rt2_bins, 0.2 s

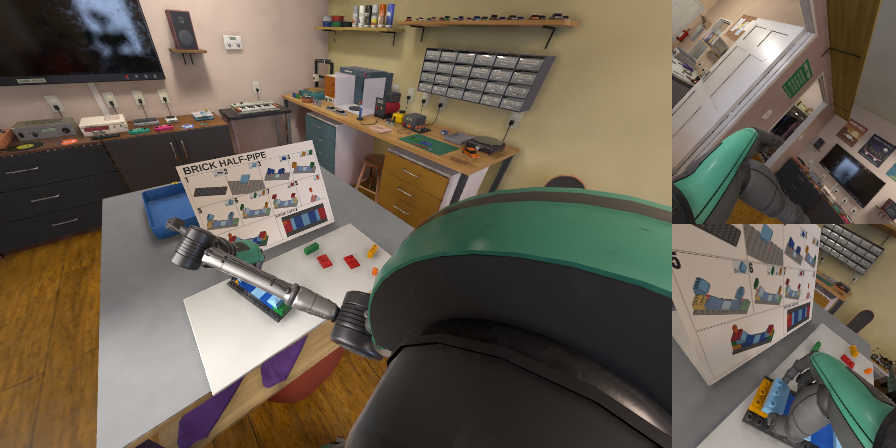R 518 -256 56, 18 2 -98, 8 -100 0, 27, tips 16 18 124, 16 75 125, 6 45 63, -10 43 56, -22 42 51. L 281 449 425, 84 -54 -2, -53 -82 -22, 96, tips 15 12 123, 21 -106 124, 4 -106 125, -13 -107 122, -28 -104 102. Base. Head -51 36. Camera 77 -68 553, 48 -63 -62, -78 -63 4

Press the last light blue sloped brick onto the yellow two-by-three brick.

0 127 128 126 131 129 128 223 128 136 124 129 120 124 128 128 128 128 128 128 128 128 128 128 128 128 128 128 128 0 128 128 128 128 128 128 128 128 128 128 128 128 128 128 128 128 128 128 128 128
